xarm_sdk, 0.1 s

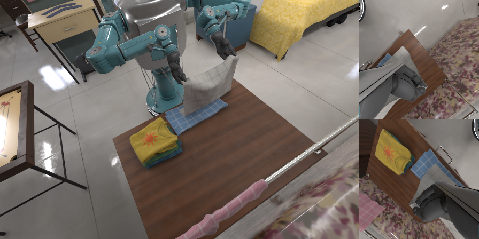R 637 -125 962, 100 -1 -1, -1 0 -100, 0, tips 17 43 122, 22 56 125, 4 57 124. L 634 139 962, 100 0 -1, 1 0 100, 0, tips 15 -44 122, 22 -54 125, 4 -53 124. Base. Camera 1115 -372 1430, -55 21 -81, 51 85 -12
right.set_servo_cartesian([636.6, -125.4, 962.2, -90.3, -0.1, -90.3])
right.set_gripper_position(0)
right.move_thumb(16.6, 43.1, 121.8)
right.move_index(21.5, 56.5, 124.5)
right.move_middle(4.2, 56.5, 123.9)
left.set_servo_cartesian([633.6, 139.0, 961.7, 90.3, -0.1, 90.1])
left.set_gripper_position(0)
left.move_thumb(15.0, -44.3, 122.3)
left.move_index(21.7, -53.8, 125.0)
left.move_middle(4.4, -53.4, 123.8)
base.move(0.0, 0.0, 0.0)

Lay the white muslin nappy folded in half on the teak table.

right.set_servo_cartesian([653.2, -125.5, 944.5, -91.5, -0.2, -90.3])
right.move_thumb(16.8, 52.5, 118.0)
right.move_index(20.6, 46.6, 120.5)
right.move_middle(4.3, 54.0, 122.6)
left.set_servo_cartesian([650.6, 139.0, 944.5, 91.6, 0.0, 90.1])
left.move_thumb(17.1, -56.5, 117.2)
left.move_index(20.4, -43.6, 120.9)
left.move_middle(4.8, -50.1, 123.1)
base.move(0.2, 0.0, 0.0)
